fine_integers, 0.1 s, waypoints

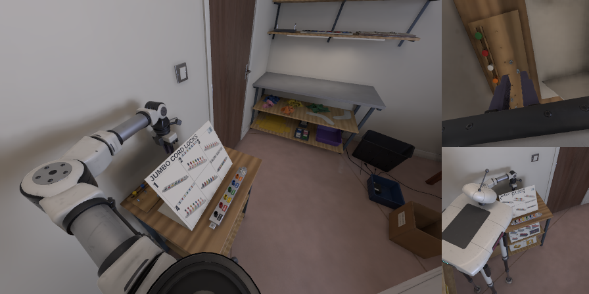R 826 88 172, -1 -1 -100, -68 -73 1, 19. Base. Camera 251 -21 675, 72 -19 -66, -25 -97 0
82604,8834,17237,29145,-11420,-37,1853,0,0,0

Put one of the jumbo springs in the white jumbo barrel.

82399,10882,10042,29247,-11458,-103,1853,19,35,0
